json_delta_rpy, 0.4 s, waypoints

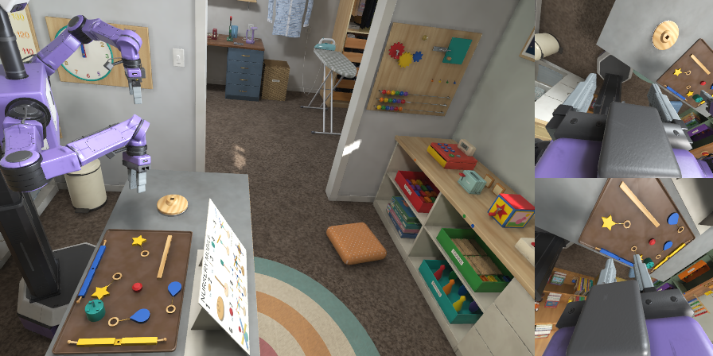R 336 -438 272, -12 -24 -96, 43 -89 16, 34. L 416 -53 454, 0 0 -100, 0 -100 0, 94. Base. Camera 230 -1433 992, 45 70 -56, 88 -47 12

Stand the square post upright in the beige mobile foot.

{"right": {"position": {"x": 37.4, "y": -52.6, "z": -115.9}, "rotation": {"roll": -7.0, "pitch": 13.5, "yaw": 18.4}}, "left": {"position": {"x": 3.4, "y": 5.2, "z": -1.0}, "rotation": {"roll": -0.1, "pitch": 0.1, "yaw": 0.0}}}
